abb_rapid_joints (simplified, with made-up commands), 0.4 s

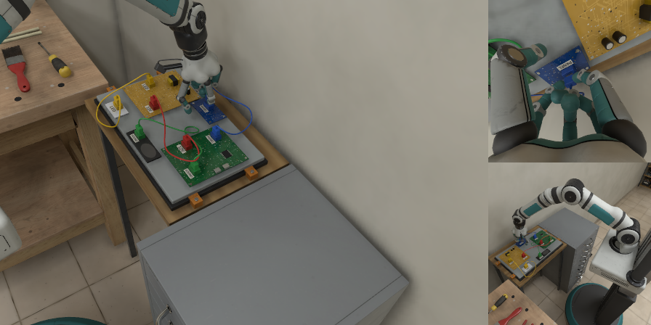R joints -12 59 74 -9 37 23, 745 126 76, 21 -5 -98, 98 -7 21, 55, tips 0 -66 147, 16 0 147, -9 -15 107, 14 -19 84, -15 -4 147. Torso joints 811. Base. Camera 124 -575 853, 50 44 -74, 71 -70 6
MoveAbsJ [-12.3,58.7,73.8,-9.1,36.7,23.2], v10, fine, tool0;
g_MoveTo 54.9;
Set_thumb [0.0,-65.6,146.8];
Set_index [15.8,-0.3,147.2];
Set_middle [-9.0,-15.0,107.3];
Set_ring [14.2,-18.5,84.3];
Set_little [-14.7,-4.4,147.2];
Set_torso [810.5];
Set_base [0.0,0.0,0.0];

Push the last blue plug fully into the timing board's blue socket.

MoveAbsJ [-11.1,66.6,58.2,-2.3,55.4,13.4], v200, fine, tool0;
g_MoveTo 56.3;
Set_thumb [0.0,-65.7,146.8];
Set_index [1.7,-0.4,140.3];
Set_middle [-12.4,-17.1,96.2];
Set_ring [12.7,-17.2,93.0];
Set_little [-1.1,-2.0,140.2];
Set_base [-0.1,-0.1,0.0];
